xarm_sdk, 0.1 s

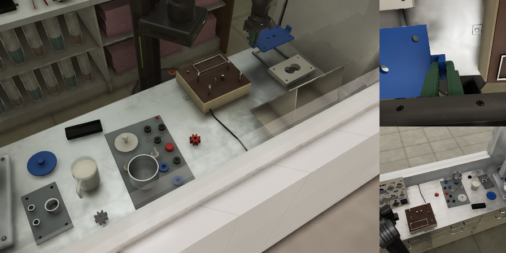R 485 -180 149, 0 0 -100, -56 -83 0, 9. Base. Camera 648 -1410 1099, -20 57 -80, 93 38 3
arm.set_servo_cartesian([485.1, -180.2, 148.9, 179.8, 0.1, -34.2])
arm.set_gripper_position(73)
base.move(0.0, 0.0, 0.0)

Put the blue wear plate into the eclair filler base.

arm.set_servo_cartesian([464.5, -227.2, 173.3, 180.2, -0.1, -34.7])
arm.set_gripper_position(3)
